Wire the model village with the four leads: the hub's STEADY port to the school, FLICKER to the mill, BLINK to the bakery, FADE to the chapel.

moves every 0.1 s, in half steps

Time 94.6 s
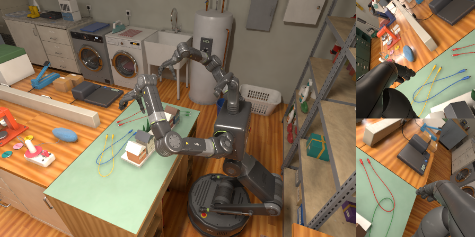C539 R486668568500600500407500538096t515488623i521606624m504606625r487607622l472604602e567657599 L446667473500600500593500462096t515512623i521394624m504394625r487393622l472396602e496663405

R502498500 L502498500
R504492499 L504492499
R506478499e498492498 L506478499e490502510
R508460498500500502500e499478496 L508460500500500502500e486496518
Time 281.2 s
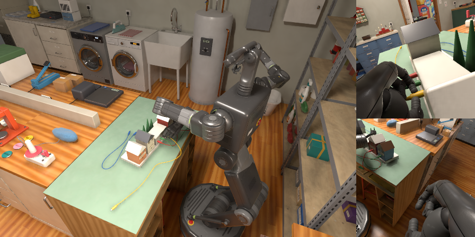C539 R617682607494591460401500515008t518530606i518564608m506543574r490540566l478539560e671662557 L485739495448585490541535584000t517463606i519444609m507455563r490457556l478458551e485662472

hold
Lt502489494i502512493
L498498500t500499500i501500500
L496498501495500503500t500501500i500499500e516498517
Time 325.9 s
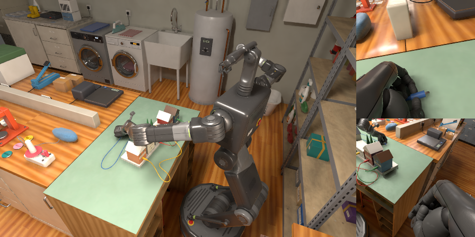C539 R588681601494591459401500515000t521544580i518548625m506544574r490540566l477539560e665655564 L413750514509588546598500481000t518465606i519444608m507456568r490460560l479461555e464670426

Lt501495497i501506497m500500497l500500498
Lt500496498i500505498m500500497r500499497l500499498
Lm500500497l500499498
Lm500499498
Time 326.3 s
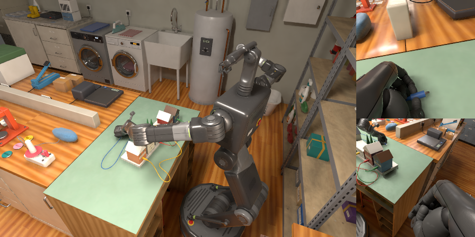C539 R588681601494591459401500515000t521544580i518548625m506544574r490540566l477539560e665655564 L413750514509588546598500481000t518465606i519444608m507456564r490459557l479459552e464670426

L500498498t500495498i501506497m500499498r500499499l500499499
L500496498t501494497i502507496l500499499
L500490498t501495498i501506497r499499499
L500484498t501496498i501504498r499499499
L500474498
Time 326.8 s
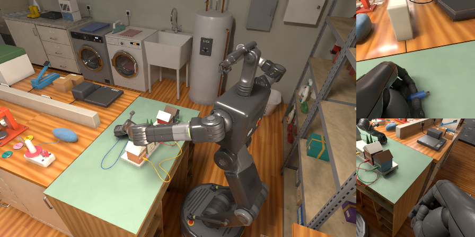C539 R588681601494591459401500515000t521544580i518548625m506544574r490540566l477539560e665655564 L413749514509589546598500481001t518465606i519444608m507455563r490458556l478459551e463669425

L502466498r500499499
L499462496t500496498e492472492
L502470498
L500480498
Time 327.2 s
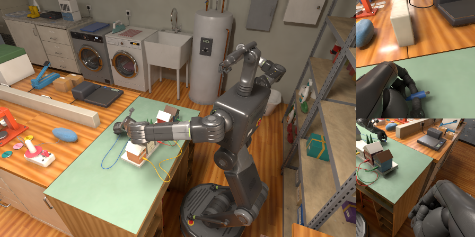C539 R588681601494591459401500515000t521544580i518548625m506544574r490540566l477539560e665655564 L413743514508588546598500482001t518465606i519444608m507455563r490457556l478458551e462664424

hold
hold
hold
L499486496502500500500t501493497i501507496m500500501
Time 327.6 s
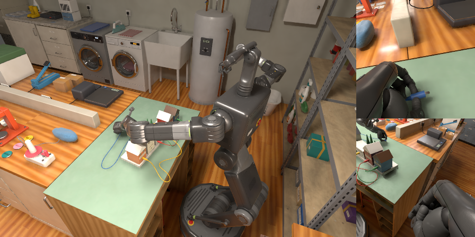C539 R588681601494591459401500515000t521544580i518548625m506544574r490540566l477539560e665655564 L413742514509588546598500481001t518465606i519444608m507455563r490457556l478458551e462663423

L500474492504498499500t501491496i501509495
L496452484505494497500t501490495i501510495
L498436480505492497500
L492416475507490496500m500500499
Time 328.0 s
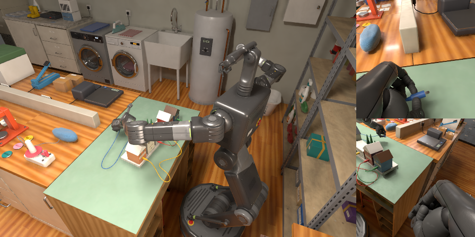C539 R588681601494591459401500515000t521544580i518548625m506544574r490540566l477539560e665655564 L412732511508587549599499486001t518465606i519444608m507455563r490457556l478458551e461659418

L494408473507490494500
L493400471509488494500t501489495i502511494
L496400472509490494500e500452455
L493400469511490493500t502486493i503513492e502452454
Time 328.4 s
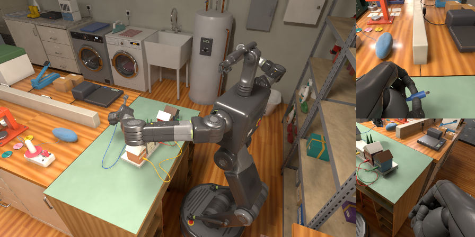C539 R588681601494591459401500515000t521544580i518548625m506544574r490540566l477539560e665655564 L411712506507583555600496493000t518465606i519445608m507455562r490457556l478458551e460650409

L492400467511490495500t502484491i503515490
L491398461516488496500t502486493i503513492
L490396455520490498500t501490495i502510494
L486390448524492499500t501489494i502511493
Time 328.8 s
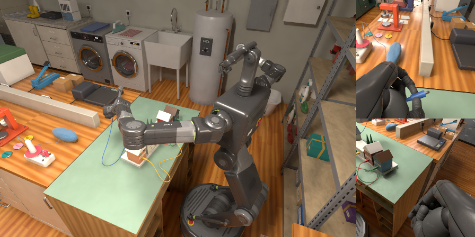C539 R588681601494591459401500515000t521544580i518548625m506544574r490540566l477539560e665655564 L409694500505577563600494500000t518465606i519444608m507455562r490457556l478458551e462643397

L487390443527492500500
L487390443527492502500
L487392441528492504500t501489494i497510493e526488435
L485390444530492504500t503489494e527486440
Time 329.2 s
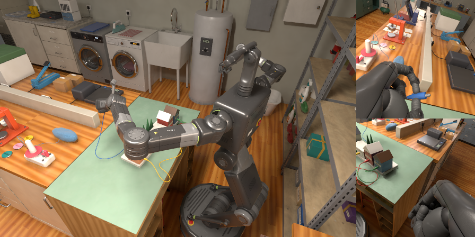C539 R588681601494591459401500515000t521544580i518548625m506544574r490540566l477539560e665655564 L406671489500564577600495505000t516466607i524446608m507455562r490457556l478458551e467641383

L485390444531490501500
L485390444529492502500
L485390444530492504500
L485390444528492504500
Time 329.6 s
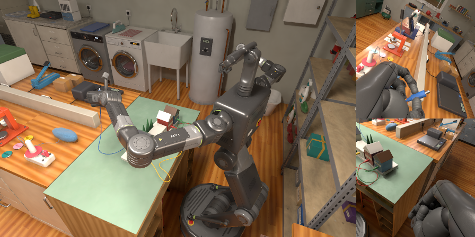C539 R588681601494591459401500515000t521544580i518548625m506544574r490540566l477539560e665655564 L402645477492545589599495511000t518465606i521445608m507455562r490457556l478458551e472639373

L487392443527490502500
L488390445526490504500
L490390445524492505500
L490390447522492505500i500509495
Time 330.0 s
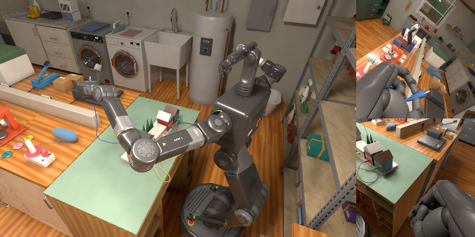C539 R588681601494591459401500515000t521544580i518548625m506544574r490540566l477539560e665655564 L400622466486528595599496516000t518465606i521445608m507455562r490457556l478458551e475639368

L490392447520490506500e510484490
L488390447522490505500
L488390447522490505500
L490390449522492505500
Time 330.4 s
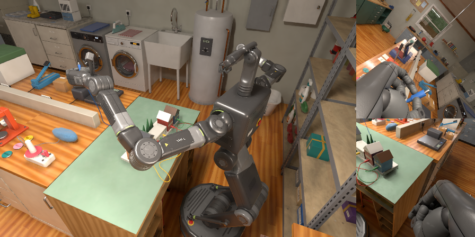C539 R588681601494591459401500515000t521544580i518548625m506544574r490540566l477539560e665655564 L398602457479515597598496521000t518465606i519445608m507455562r490457556l478458551e477636366

L490392449520492506500
L489402453518492506500
L491416461515492505500
L494440473513494503500
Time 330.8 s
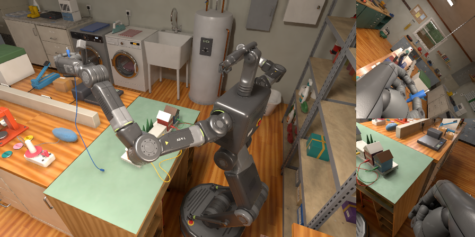C539 R588681601494591459401500515000t521544580i518548625m506544574r490540566l477539560e665655564 L396581447473501596596497527000t518465606i519445608m507455562r490457556l478458551e476633368

L496458482509496502500
L496480491
L499492496502498502500
hold
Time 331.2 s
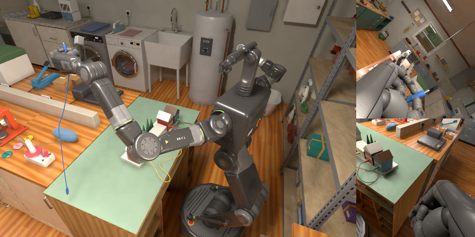C539 R588681601494591459401500515000t521544580i518548625m506544574r490540566l477539560e665655564 L395577445472498596596497528000t518465606i519445608m507455562r490457556l478458551e476631369

hold
hold
L498500500
hold
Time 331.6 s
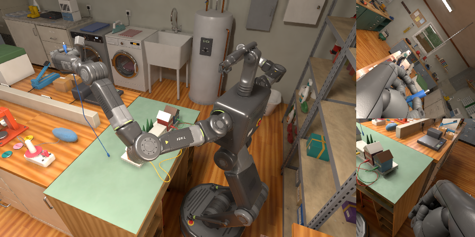C539 R588681601494591459401500515000t521544580i518548625m506544574r490540566l477539560e665655564 L395577445472498596596497528000t518465606i519445608m507455562r490457556l478458551e476632369

hold
hold
hold
hold
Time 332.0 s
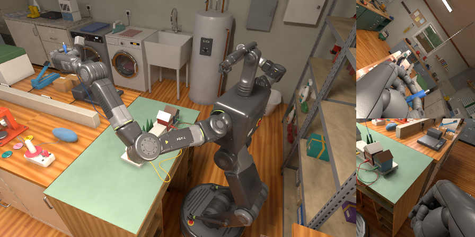C539 R588681601494591459401500515000t521544580i518548625m506544574r490540566l477539560e665655564 L395577445472498596596497528000t518465606i519445608m507455562r490457556l478458551e476632369

hold
L507498494
L515498486
L530496471500502500500
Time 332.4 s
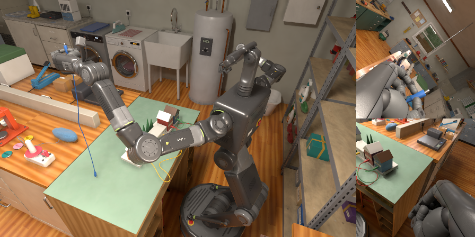C539 R588681601494591459401500515000t521544580i518548625m506544574r490540566l477539560e665655564 L397577443472498596596497528000t518465606i519445608m507455562r490457556l478458551e477632368

L544494461500504500500
L556492450502504500500
L564492447502504500500t502488494i502510494
L565494444502504502500t502486492i503512492
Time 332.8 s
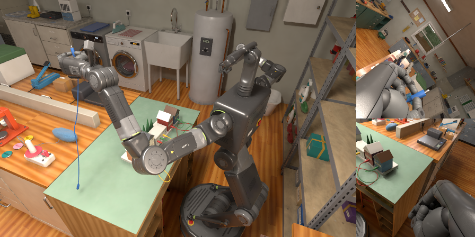C539 R588681601494591459401500515000t521544580i518548625m506544574r490540566l477539560e665655564 L409576433474497596596497526000t518465606i519445608m507455562r490457556l478458551e482637361

L565494444500506502500t502484491i503514491
L563494445t503482489i504516489
L563492445500504500500t503480488i504518487
L563492445502504500500t503479486i505519485
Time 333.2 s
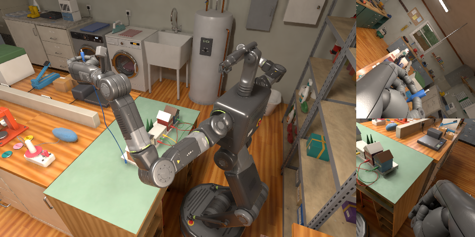C539 R588681601494591459401500515000t521544580i518548625m506544574r490540566l477539560e665655564 L422574422476496597597497524000t519465606i519445608m507455562r490457556l478458551e488643354

L563492445502506500500
L564494447502506500500
L563494445
Re500500498 L564494447500504502500e516526488
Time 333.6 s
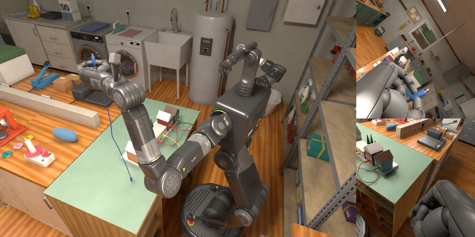C539 R589681600494591459401500515000t521544580i518548625m506544574r490540566l477539560e665655564 L436573410479494598598497521000t519465606i519445608m507455562r490457556l478458551e493648349

L561494451500506502500
L557502471498508500500
L551514497493512497500
L543530535487516499500
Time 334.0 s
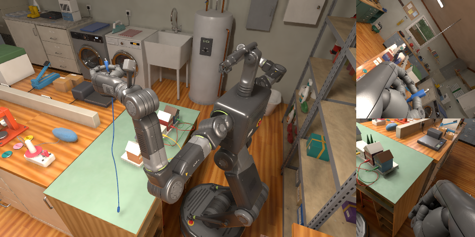C539 R589681600494591459401500515000t521544580i518548625m506544574r490540566l477539560e665655564 L448575405485496599599497515000t519465606i519445608m507455562r490457556l478458551e495652347

L536542570483520498500
L530552596479524499500t502481488i504518487
L526556607479526499500t502484491i504516490
L527560611477526499500t501485491i503515490
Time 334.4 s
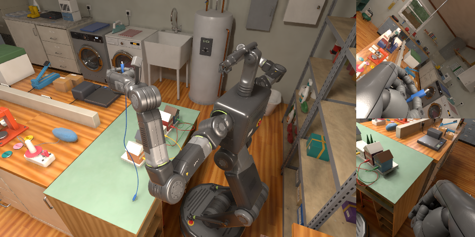C539 R589681601494591459401500515000t521544580i518548625m506544574r490540566l477539560e665655564 L455586424501510600600498499000t519465606i519445608m507455562r490457556l478458551e496653347

L527562609477524497500t501487492i503513491l500499499
L528566606477524499500t501486492i503514491
L527570602480524501500t501488494i502512492
L527576601482522502500t501489494i502511493
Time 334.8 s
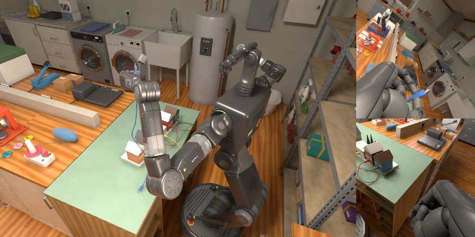C539 R589681601494591459401500515000t521544580i518548625m506544574r490540566l477539560e665655564 L462600445518525595598496483000t519465606i520445608m507455562r490457555l478458550e494650348

L527580599482522504500t501487493i502513491
L528582598482522504500t502485491i501515489l501501501
L528580594484520504500t503482489i500517487
L528582596484520504500t503483490i502516489
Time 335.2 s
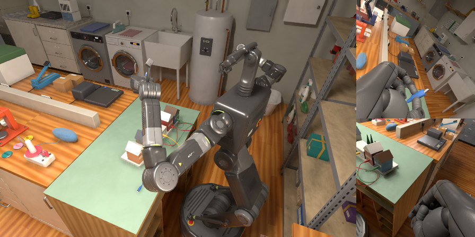C539 R589681601494591459401500515000t521544580i518548625m506544574r490540566l477539560e665655564 L469617465530536588595496469000t518465606i519445608m507455562r490457556l478458551e490647351

L528582596483520506500
L528582594483520506500t502481489i504518487e459464544
L528582594482516504500t503479487i505520485e454458551
L531584589480508504500e452456560
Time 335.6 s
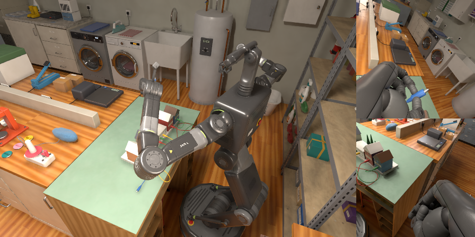C539 R589681601494591459401500515000t521544580i518548625m506544574r490540566l477539560e665654564 L475632481539546580591495458000t518465606i519445608m507455562r490457556l478458551e482640360

L531592583477500505500
L536594576473490508500
L536596570471480509500
L535598566469474509500
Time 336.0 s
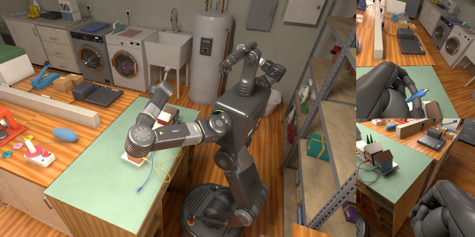C539 R589681601494591459401500515000t521544580i518548625m506544574r490540566l477539560e665655564 L483655499531564570594492466000t519464606i519445608m507455562r490457556l478458551e471631377

L535600562469470509500e453452654
L535600556471464507500e466458674
L536598543472456504500e483468686
L535598529473446500500e500486691
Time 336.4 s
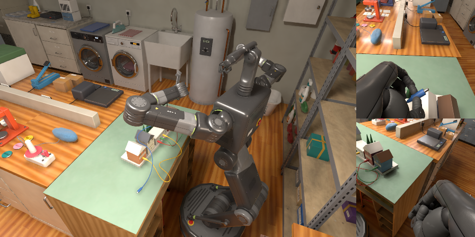C539 R588681601494591459401500515000t521544580i518548625m506544574r490540566l477539560e665654564 L490676509511578561599491493000t519464606i519445608m507455562r490457556l478458551e464624411

L533594517475438498500e518504687
L531596511477432497500e531526680
L532596505477432497500e548528667
L530596495476434503500e561528650
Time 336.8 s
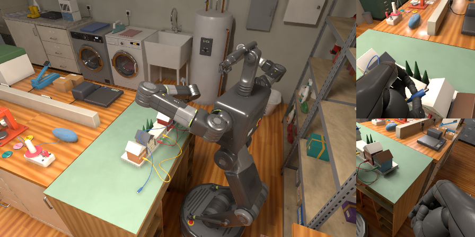C539 R588681601494591459401500515000t521544580i518548625m506544574r490540566l477539560e665654564 L495696511487587547591492540000t519464606i519445608m507455562r490457556l478458551e469627446

L527594484476436512500e572530637
L522594470474440520500e570550617
L519594459473444525500e558594593
Re500500500 L518596453473450527500e551610572
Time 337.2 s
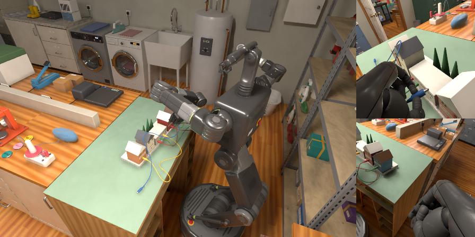C539 R589681601494591459401500515000t521544580i518548625m506544574r490540566l477539560e665654564 L499716504459589519567515573000t519464606i519445608m507455562r490457556l478458551e482638470

L516592453475454526500t501483490i504517488e557596561
L510584463481464523500t501488493i503513491m500499499r500499499l500499499e556572549
L506576474486474518500t500491495i502510493e547562534
L501564485492486508500e531556520
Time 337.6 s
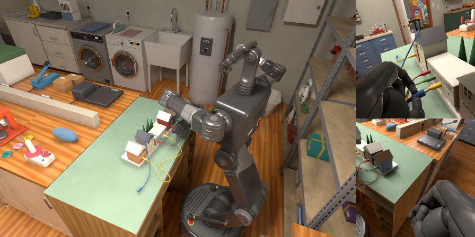C539 R588682601494591459401500515000t521544580i518548625m506544574r490540566l477539560e665654564 L500733496444583497545534583000t518465606i519445608m507454562r490456555l478457550e493655480

L499548494497494503500e513546503
L497532497m500501501r500500501l500501501
L497520497
L498508498
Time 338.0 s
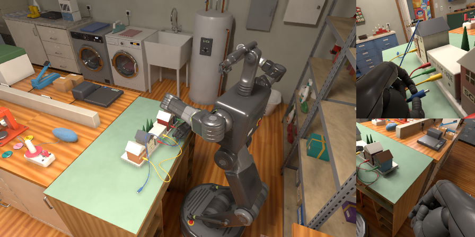C539 R588681601494591459401500515000t521544580i518548625m506544574r490540566l477539560e665654564 L500739496444583495544535583000t518465606i519445608m507455562r490457556l478458551e494662480

L500502500
hold
hold
hold
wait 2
